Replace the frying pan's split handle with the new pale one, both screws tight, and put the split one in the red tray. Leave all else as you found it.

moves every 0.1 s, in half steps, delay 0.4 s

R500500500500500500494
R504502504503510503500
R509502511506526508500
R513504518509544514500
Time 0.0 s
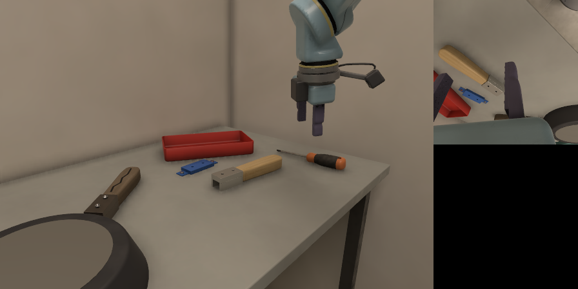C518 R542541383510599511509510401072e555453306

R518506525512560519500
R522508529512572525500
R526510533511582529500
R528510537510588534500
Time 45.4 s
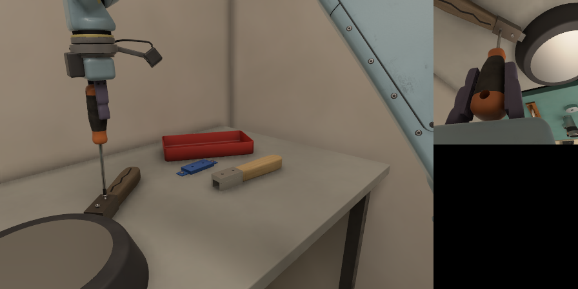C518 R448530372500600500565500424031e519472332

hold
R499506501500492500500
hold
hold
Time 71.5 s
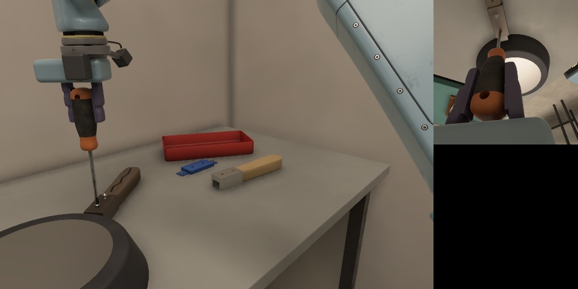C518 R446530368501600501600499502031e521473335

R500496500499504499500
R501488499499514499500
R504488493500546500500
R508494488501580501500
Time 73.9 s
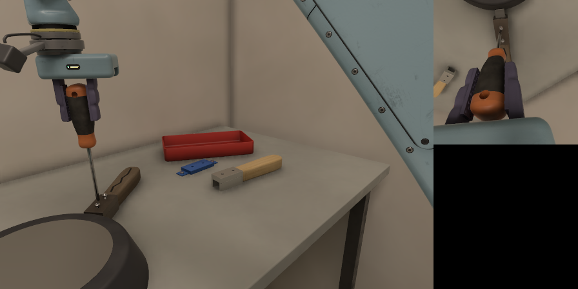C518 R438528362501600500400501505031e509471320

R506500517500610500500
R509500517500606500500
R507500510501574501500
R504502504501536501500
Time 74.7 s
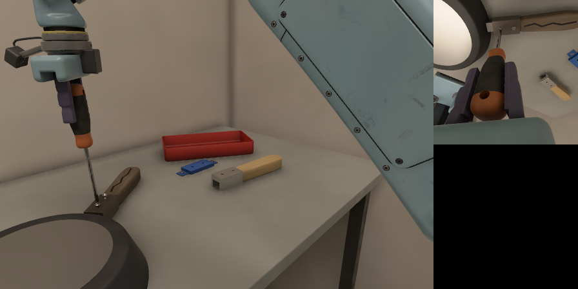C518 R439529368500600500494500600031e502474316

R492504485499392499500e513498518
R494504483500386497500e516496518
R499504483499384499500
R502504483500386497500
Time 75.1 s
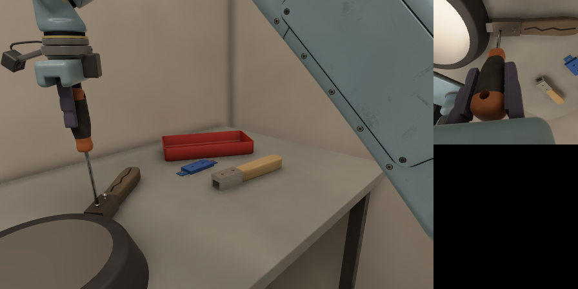C518 R438530367500600501476499597031e502474316

R507504484501386499500
R511504486501384499500
R514504488501386499500
R515504492501388499500
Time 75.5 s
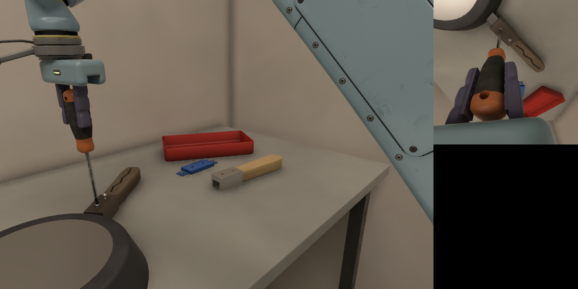C518 R437530364500600500412500548031e506473319

R515504495501392499500
R517504499501392499500
R517504502501390499500
R517504505503396500500
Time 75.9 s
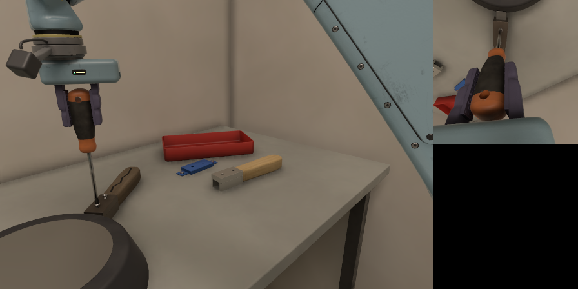C518 R440530360500600500406500466031e511470320

R514504508503398500500
R513504512501396501500
R510504515500394500500
R508504515501396501500e516506526
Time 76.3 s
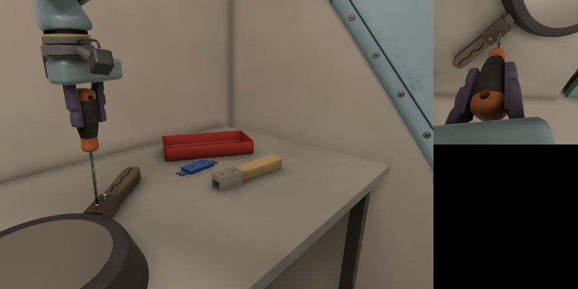C518 R443530360500600499459499409031e515469323

R505504515501398501500e515508528
R502504518500396500500
R499504518500396500500
R496506519500396500500
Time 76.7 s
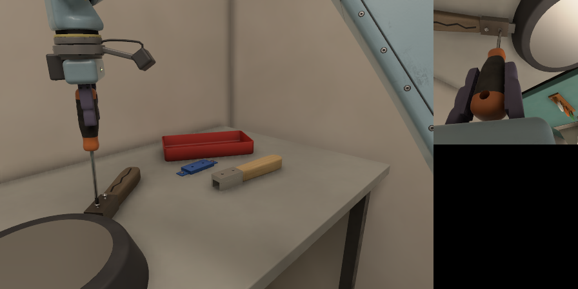C518 R446530362501600499534499406031e519469326

R493506516499398501500
R491504516500398500500
R490504510500422500500
R496506504499464501500
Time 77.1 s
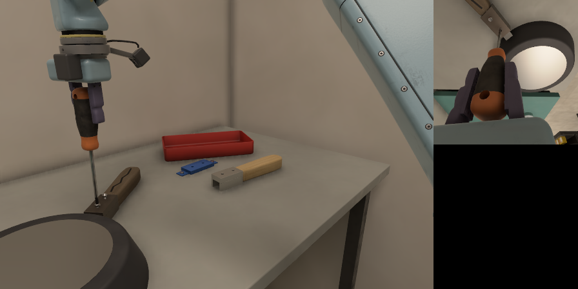C518 R447530366501600500590499456031e521471332

R499506501499490501500
hold
hold
R500496500500504500500
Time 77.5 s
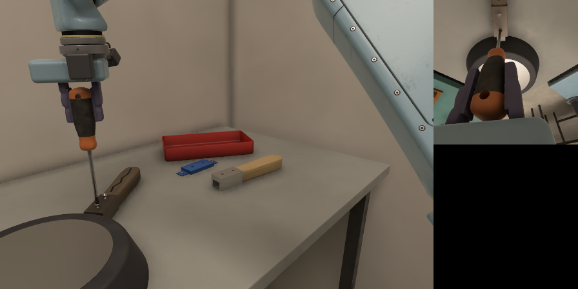C518 R445530368500600500599499517031e521474336

R501488499500514500500
R505488494500546500500
R508494488500582500500
R508500486500598500500
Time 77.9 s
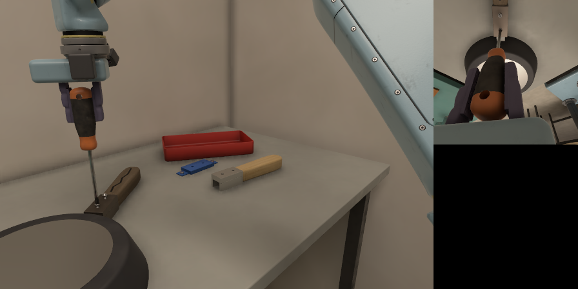C518 R446530368500600500598500518031e521474337

R505500483501600501500
R502500483501600501500e501488482
R498498484500600500500
R495500485499602501500
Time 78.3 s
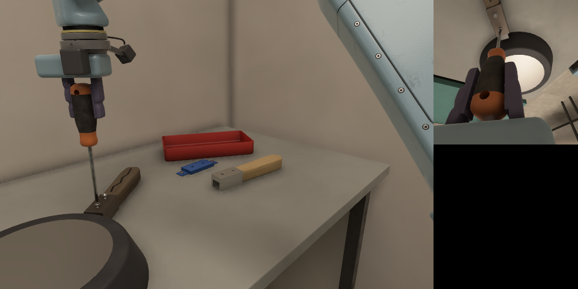C518 R447528367500600500597500475031e521472334

R491498483501602501500
R491498486500602500500
R488500489500602500500
R486500492500604500500
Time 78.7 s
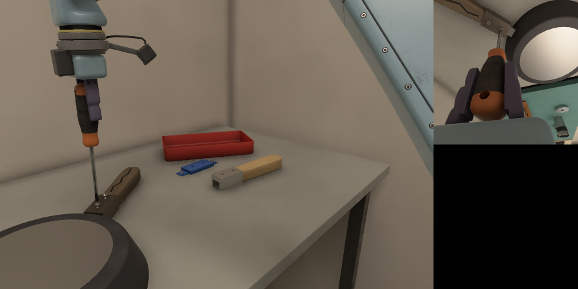C518 R447529364500600500554500416031e521469329

R483500492501606501500
R481500496500606500500
R483498501499606501500
R482500505500608500500
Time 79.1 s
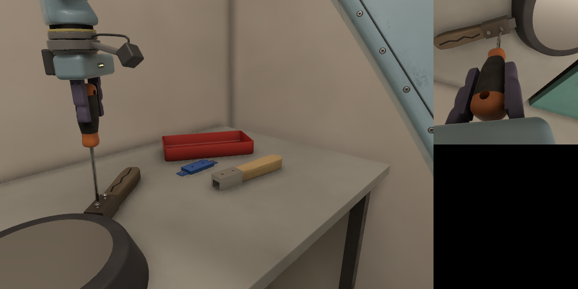C518 R445528361500600500481500402031e518468325

R485500508500612500500
R485502510500610500500
R489500514501610501500
R491500516501612501500
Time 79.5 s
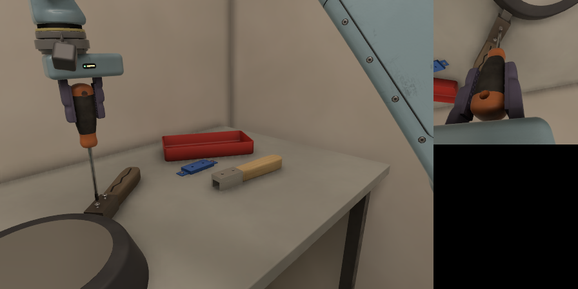C518 R441528360500600500416500445031e513469321

R495498517500612500500
R499498518499612501500
R502500518500612503500
R506500517500610500500e491506497
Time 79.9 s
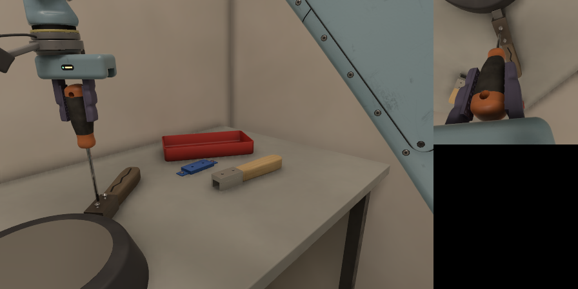C518 R438529363500600500403500524031e508472319

R508500515500604500500
R506502511500576500500
R503502503500536500500
R501508501500512500500
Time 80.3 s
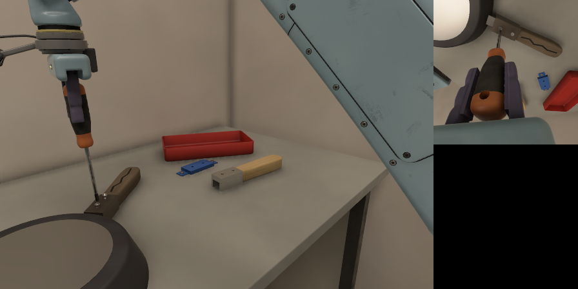C518 R438528366500600500453500588031e504473317

R501514501500498500500
R497510494500458500500
R493504487500414500500
R492504485500394500500
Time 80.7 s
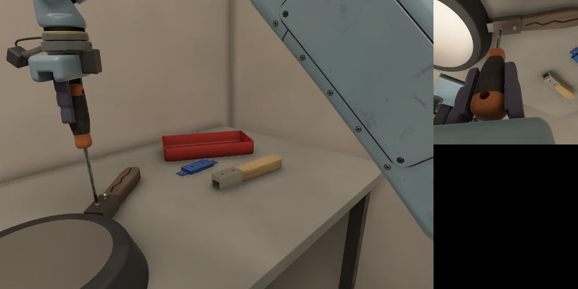C518 R439529368500600500496500600031e503474317

R495504482499386499500
R498504482500384497500
R502504483501386499500
R507504484501384499500
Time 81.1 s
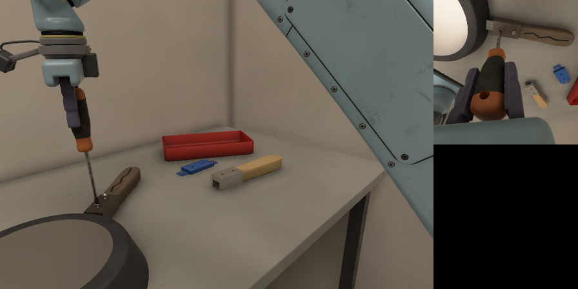C518 R438530367500600500457500590031e504474317

R511504486501384499500
R514504488501386499500
R515504492501390499500
R515504495501388499500
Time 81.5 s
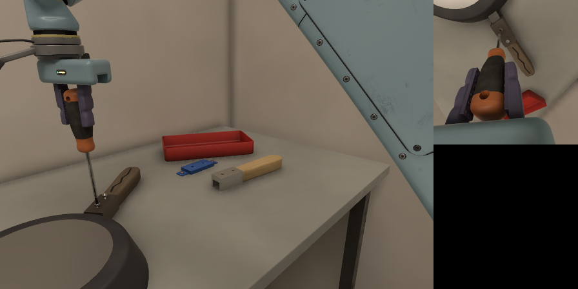C518 R438530363500600500404500529031e507472319

R517504499501390499500e525494518
R518504501501390499500e526494519
R517504505501392499500
R516504507501392499500
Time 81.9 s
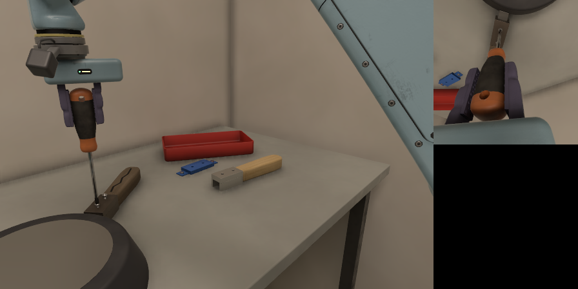C518 R441530360500600499414499449031e512470321

R513504512501394499500
R512506514500394500500
R509506517500396500500
R506506517501398501500
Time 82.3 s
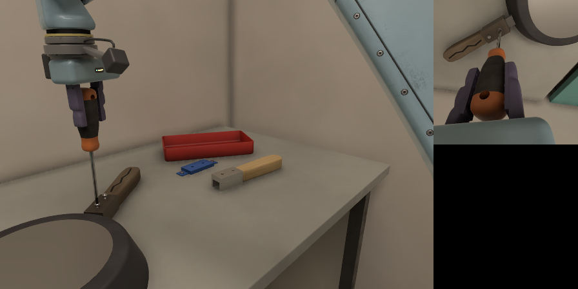C518 R444530360500600499476500403031e517469324

R503506517500396500500
R499506518500394500500
R495506517500398500500
R493506516500398500500
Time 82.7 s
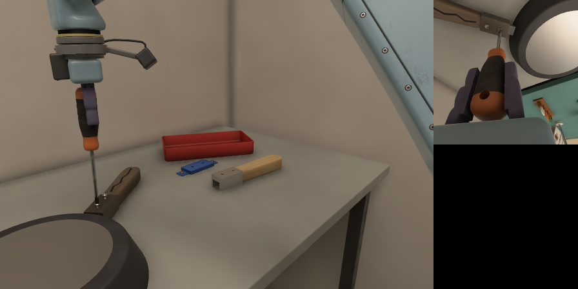C518 R447530363500600500551499414031e520469328

R491506516500398500500e501520531
R492506512500422500500e499518527
R496506507499460501500
hold
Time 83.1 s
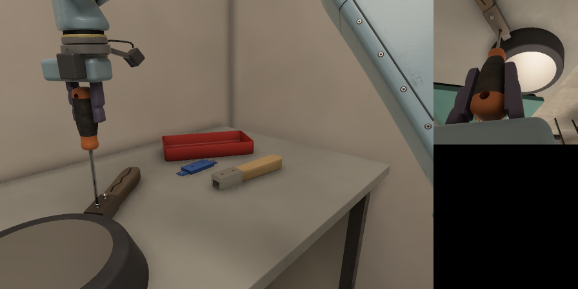C518 R447530367501600500596500474031e521471333

R499506501500498500500
hold
R500500500500502500500
R500492500500506500500
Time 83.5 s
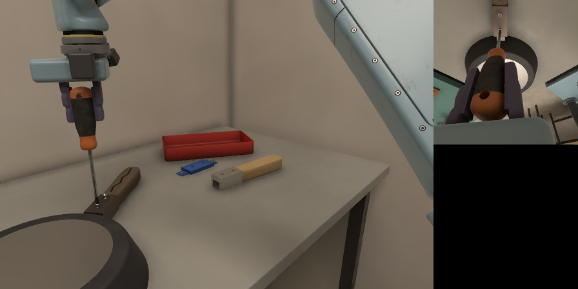C518 R446530369500600500598500518031e521474337

R501488496500528500500
R507490490500566500500
R508496486500592500500
R507498484501600501500
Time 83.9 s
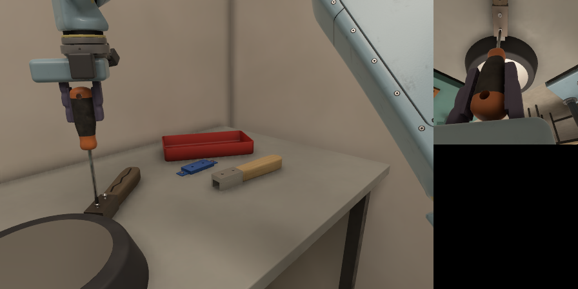C518 R446530369500600500599500517031e521474337

R504500484501600501500
R502500483500600500500
R498500484500600500500
R494500483500602500500
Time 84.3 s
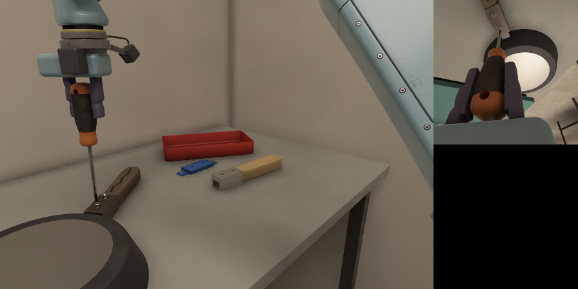C518 R447528366500600500594500466031e521472334

R491500483500600500500
R490500488500600500500
R487498490501604501500
R484498493501606501500
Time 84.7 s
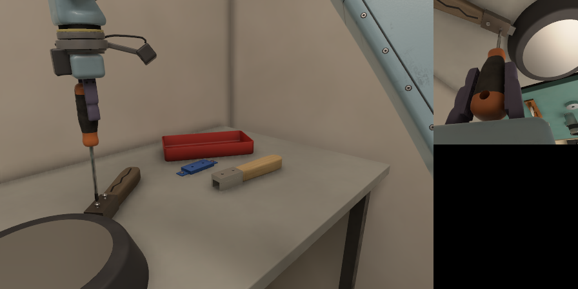C518 R447528363500600500545500411031e521469328

R481500496500606500500e480504492
R482500499499604501500e480506495
R483500503500606500500e478508491
R483500503500610500500e476510491
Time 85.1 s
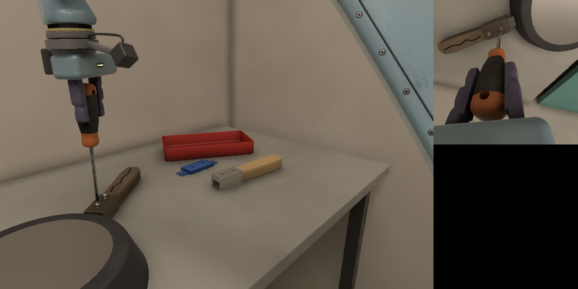C518 R444528360500600500470500404031e517468324

R483500509500612500500
R488500513501610501500
R489500514500608500500
R492500517499612501500
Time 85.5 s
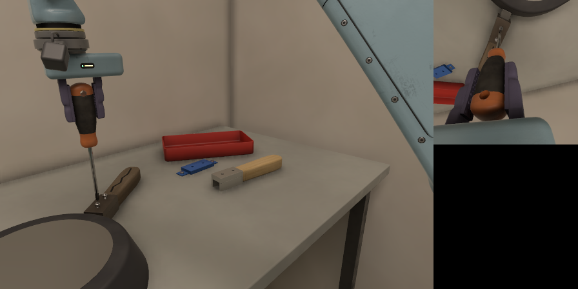C518 R440528360500600500411500454031e513470322

R496500519500610503500
R501498517501610501500
R503500517500610500500
R508500518500612500500
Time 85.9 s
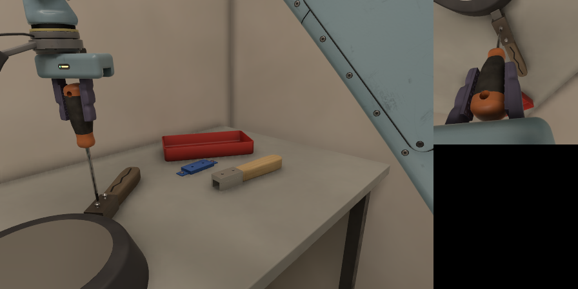C518 R438528363501600500406501535031e508472320

R509500514500590500500
R506502505500554500500
R503506503500522500500
R501510501
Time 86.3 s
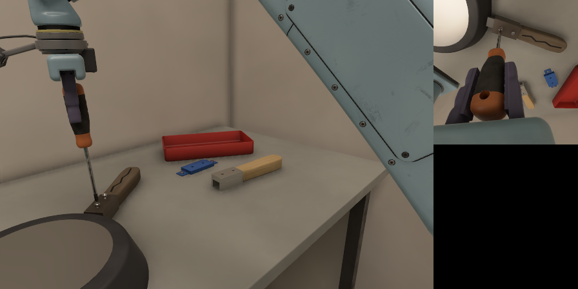C518 R438528367500600500462500593031e504474318

R499512499500480500500
R493508490500436500500
R492504485500400500500
R494504483499388499500
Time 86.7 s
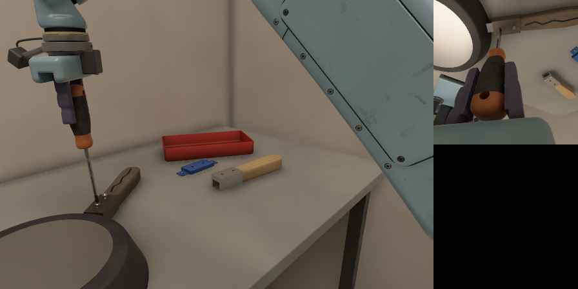C518 R439529368500600500497500600031e503474317

R497504483499386499500
R501504482499386499500
R505504483501386499500
R509504484501386499500e523492513
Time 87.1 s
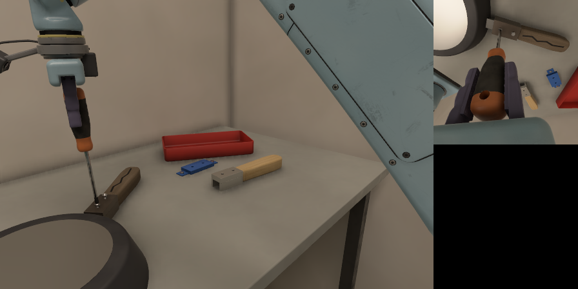C518 R438530366500600501448499585031e504473318

R512504487500384497500e526492516
R514504491500388497500
R515504492501390499500
R518504495501390499500
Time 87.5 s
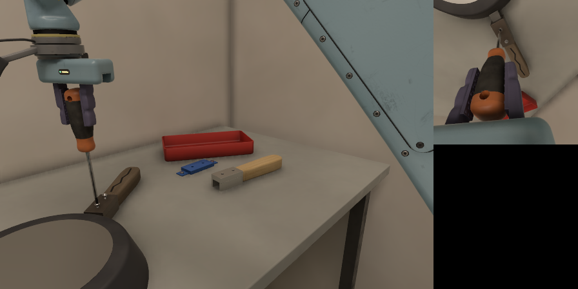C518 R438530362500600500402500518031e507472319

R517504499501390499500
R519504504501390499500
R516504507501394499500
R516504509501394499500
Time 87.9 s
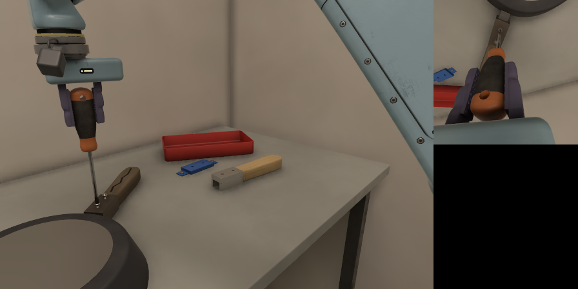C518 R441530360500600500420500440031e513470322

R513504512501398499500
R510506515500394500500
R508506518500396500500
R505506518500398500500
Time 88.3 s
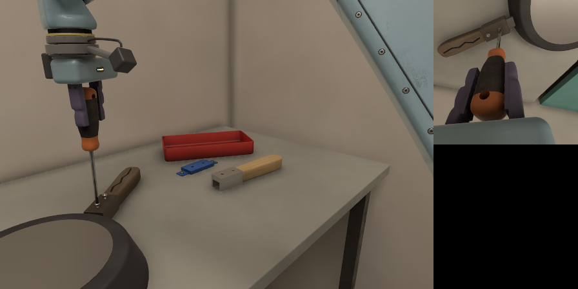C518 R445530360500600500486500401031e517469325

R502506518500394500500e511512532
R498506517500396500500e508516532
R495506517500394500500
R492506514500396500500
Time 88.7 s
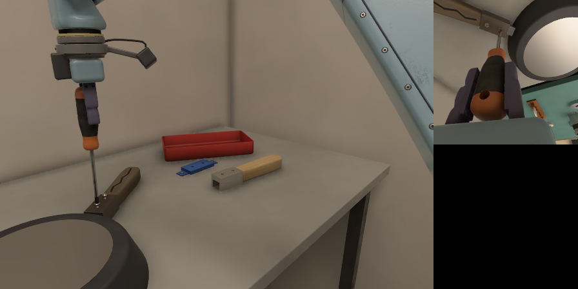C518 R447530364500600500559499419031e520469329

R490506513500408500500
R495506509500440500500
hold
R499506501
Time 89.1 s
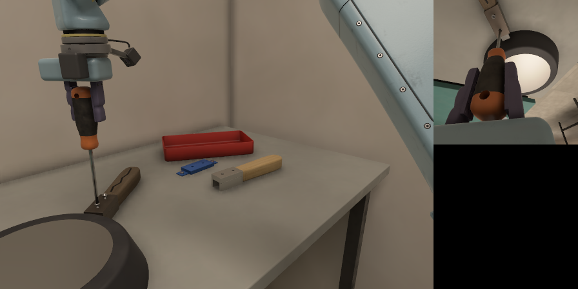C518 R447530367501600500599500483031e522472335

hold
R499504501
R500496500500502500500
R501488499500512500500
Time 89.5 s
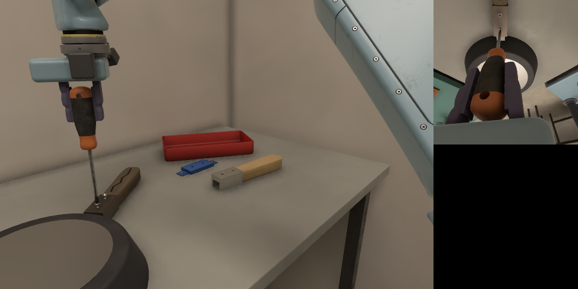C518 R446530368500600500598500518031e521474337

R505488494500548500500
R508494488500582500500
R507500484501596501500
R505500483501600501500
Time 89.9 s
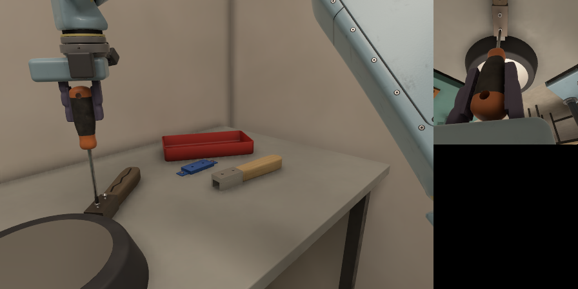C518 R446529368500600500599500516031e521474337

R502500483499600501500
R498498484499600501500
R495498485500600500500e495492482
R494500486500600500500e492496485
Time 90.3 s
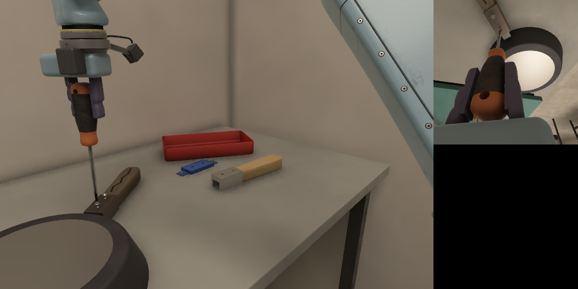C518 R447528366500600500590500457031e521471333

R493500487500602500500
R487500488500602500500
R484500491500604500500
R483500495500604500500
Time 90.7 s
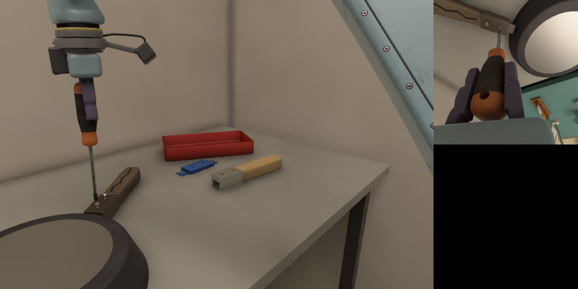C518 R446528362500600500537500407031e521469328

R483498498500604500500
R483500501500606500500
R483500503500610500500
R485500508500608500500
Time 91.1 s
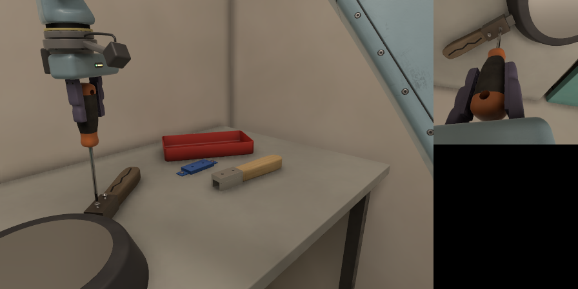C518 R444528360500600500461500408031e517469324

R486500512500612500500
R486500515501610501500
R491500516501610501500
R495500517500610500500
